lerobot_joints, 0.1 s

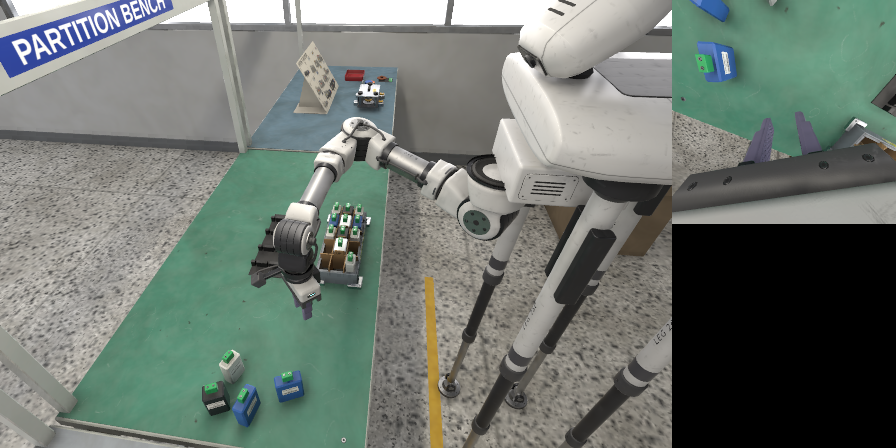R joints 34 101 -92 117 -80 84 41, 637 181 145, 0 -1 -100, 65 -76 0, 31. Torso joints 652. Base. Camera 459 695 852, 14 -75 -64, -99 -16 -2
{"j1.pos": 34.0, "j2.pos": 101.5, "j3.pos": -91.5, "j4.pos": 116.6, "j5.pos": -80.3, "j6.pos": 83.9, "j7.pos": 41.4, "grip.pos": 28, "t1.pos": 651.8, "forward.pos": 0.0, "left.pos": 0.0, "turn_left.pos": 0.0}

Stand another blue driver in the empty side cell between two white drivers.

{"j1.pos": 22.5, "j2.pos": 101.7, "j3.pos": -93.0, "j4.pos": 108.4, "j5.pos": -79.9, "j6.pos": 83.6, "j7.pos": 53.9, "grip.pos": 28, "t1.pos": 651.8, "forward.pos": 0.0, "left.pos": 0.0, "turn_left.pos": 0.0}
